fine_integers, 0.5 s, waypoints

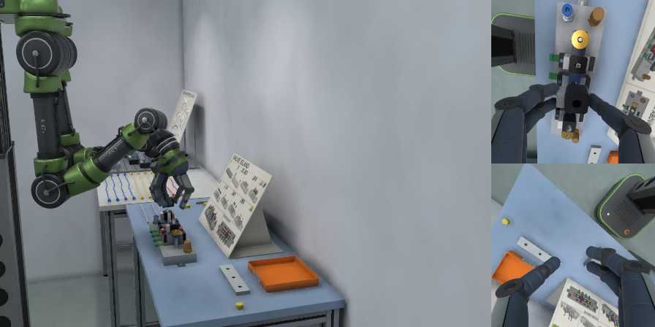R 398 -360 1040, 0 0 -100, -70 71 0, 35, tips 0 -26 146, 12 26 146, -12 26 147. L 428 -22 953, 1 1 -100, 100 3 1, 35, tips 0 26 145, 12 -27 146, -12 -27 147. Base. Camera 174 -1782 1453, 29 94 -21, 96 -29 0
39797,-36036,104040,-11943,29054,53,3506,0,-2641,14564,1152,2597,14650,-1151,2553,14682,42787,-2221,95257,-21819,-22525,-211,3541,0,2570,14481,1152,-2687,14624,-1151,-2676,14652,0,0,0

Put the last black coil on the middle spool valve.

39788,-36019,104050,-11944,29054,33,3536,0,-2634,14568,1151,2585,14725,-1151,2563,14676,42540,-3053,93926,-22156,-22306,-84,2089,0,1065,13962,1151,-1435,14267,-1152,-1191,14254,0,-1,2
